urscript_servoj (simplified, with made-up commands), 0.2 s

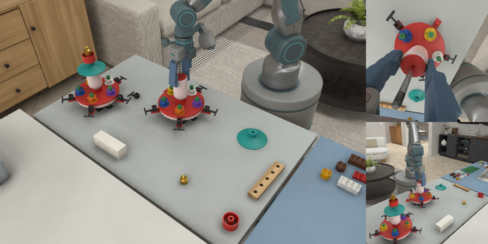R joints 32 8 119 0 52 -121, 406 -225 911, 0 -1 -100, -100 2 0, 54. Torso joints 35. Base. Camera 1216 465 1640, -56 -49 -67, -64 77 -3
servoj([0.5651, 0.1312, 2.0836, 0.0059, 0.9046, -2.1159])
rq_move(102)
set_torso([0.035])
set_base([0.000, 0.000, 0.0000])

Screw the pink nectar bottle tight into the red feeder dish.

servoj([0.5356, 0.1225, 2.0970, 0.0061, 0.8954, -1.6400])
rq_move(130)
